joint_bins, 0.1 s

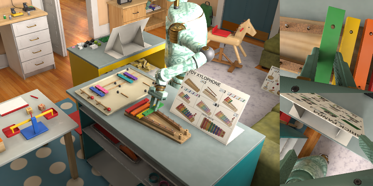R joints 58 126 -18 137 -85 86 -174, 327 -363 382, 41 -2 -91, -2 -100 1, 110. L joints 99 126 -106 106 -125 65 17, 226 706 93, 23 27 -93, 76 -65 0, 27. Torso joints 286. Base. Camera 196 2119 1127, 6 -83 -55, -100 -8 0

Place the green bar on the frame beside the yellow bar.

128 128 128 128 128 128 128 255 128 127 124 128 126 125 131 0 128 128 128 128
